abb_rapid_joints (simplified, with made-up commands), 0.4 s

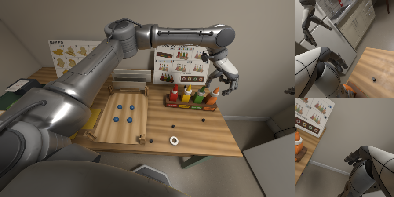R joints 54 105 -45 108 -87 59 -155, 538 -439 247, 0 0 -100, 100 0 0, 104, tips 9 -10 133, 25 112 135, 6 113 135, -11 113 131. L joints 96 26 -71 89 113 -58 -26, 572 -174 202, 1 0 -100, 25 97 0, 59, tips 12 -13 134, 26 -88 135, 7 -88 135, -11 -44 71. Torso joints 697. Base. Camera 129 23 534, 62 22 -75, 33 -94 0
T_ROB_R: MoveAbsJ [53.6,105.2,-44.5,107.8,-87.0,58.7,-155.1], v10, fine, tool0;
T_ROB_R: g_MoveTo 103.7;
T_ROB_R: Set_thumb [8.8,-10.0,133.1];
T_ROB_R: Set_index [24.9,112.2,134.9];
T_ROB_R: Set_middle [6.5,112.7,135.3];
T_ROB_R: Set_ring [-11.4,113.1,131.3];
T_ROB_L: MoveAbsJ [96.1,26.1,-71.3,89.0,112.8,-58.2,-25.7], v10, fine, tool0;
T_ROB_L: g_MoveTo 59.0;
T_ROB_L: Set_thumb [12.5,-13.2,133.9];
T_ROB_L: Set_index [25.7,-88.3,135.3];
T_ROB_L: Set_middle [6.5,-88.4,135.3];
T_ROB_L: Set_ring [-10.7,-43.6,71.1];
Set_torso [697.4];
Set_base [0.0,0.0,0.0];

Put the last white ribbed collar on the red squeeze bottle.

T_ROB_R: Set_middle [6.5,112.7,135.4];
T_ROB_L: MoveAbsJ [92.7,34.2,-73.0,109.7,109.7,-53.6,-21.0], v300, fine, tool0;
T_ROB_L: g_MoveTo 59.1;
T_ROB_L: Set_thumb [12.6,-13.0,133.9];
T_ROB_L: Set_index [26.1,-88.3,135.3];
T_ROB_L: Set_middle [6.9,-88.3,135.2];
T_ROB_L: Set_ring [-10.7,-43.2,70.5];
Set_base [0.1,0.0,0.0];
